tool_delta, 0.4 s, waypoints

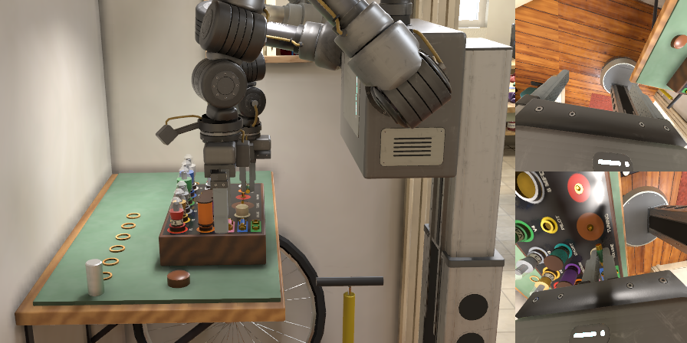R -31 495 1539, 0 100 0, 100 0 0, 9. L -61 370 1022, 0 100 0, -1 0 100, 110. Base. Camera 644, 0 29 96, 100 2 0

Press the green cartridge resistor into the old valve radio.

R408516511500499500492 L500500500 B500500500
